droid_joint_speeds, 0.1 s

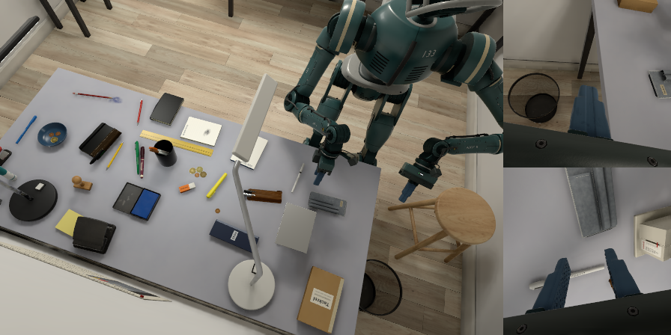R joints 34 14 -31 106 19 -109 121, 505 -133 88, 36 -1 -93, 93 7 36, 42. L joints 50 58 -76 127 13 -62 -109, 484 181 98, 78 -15 -61, -19 -98 -1, 0. Torso joints 331. Base. Camera 1014 -276 1111, -41 -9 -91, -32 95 5

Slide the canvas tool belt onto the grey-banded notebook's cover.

[0.73, -0.63, -0.03, -1.31, 0.16, -0.20, -0.09, 0.61, 0.00, 0.00, 0.00, 0.00, 0.00, 0.00, 0.00, 1.00, 0.000, 0.000, 0.000, 0.00]
